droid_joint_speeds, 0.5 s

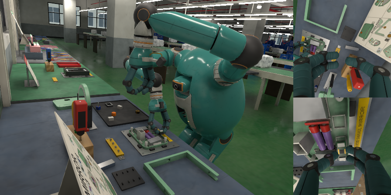R joints 101 19 -79 100 81 -64 -87, 333 183 54, -7 37 -93, -99 -16 2, 15, tips 0 -16 145, 12 16 147, -12 16 146. L joints 116 83 -77 87 -73 101 62, 511 351 289, 2 0 -100, 86 50 1, 13, tips 0 15 129, 12 -14 131, -12 -14 131. Torso joints 436. Base. Camera 708 931 483, -35 -88 -31, -94 33 9

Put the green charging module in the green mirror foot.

[-0.02, -0.01, -0.02, -0.01, -0.02, 0.02, -0.01, 1.00, 0.000, 0.000, 0.000, 0.000, 0.000, 0.000, 0.000, 0.000, 0.000, 0.00, 0.00, 0.00, 0.00, 0.00, 0.00, 0.00, 0.90, 0.000, 0.000, 0.000, 0.000, 0.000, 0.000, 0.000, 0.000, 0.000, 0.000, 0.000, 0.000, 0.000]
